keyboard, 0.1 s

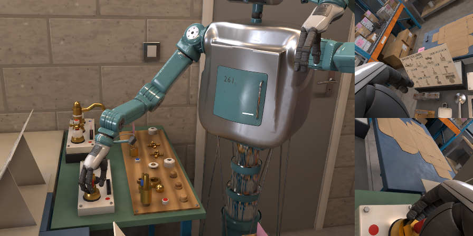R -249 631 1076, 0 100 -1, -55 -1 -84, 35, tips 16 24 124, 21 71 126, 4 76 127. L 317 165 875, 0 100 0, 61 0 80, 96, tips 15 12 123, 21 -106 124, 4 -106 125. Base. Camera 696, 1 34 94, 100 -3 0

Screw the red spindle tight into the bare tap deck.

R> a9 w2 q1 x2 middle 0 -1 -1
